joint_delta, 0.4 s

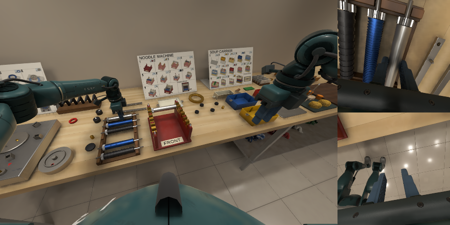R joints 90 69 -70 117 -80 108 34, 378 -309 224, -1 1 -100, 26 -96 -1, 32. L joints 92 32 -113 60 -77 72 -48, 589 274 31, -1 0 -100, 96 28 -1, 24. Torso joints 436. Base. Head 0 42. Camera 114 0 490, 74 0 -67, 0 -100 0

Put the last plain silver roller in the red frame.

R500501500501500500500500 L567517519528511570509476 B500500500
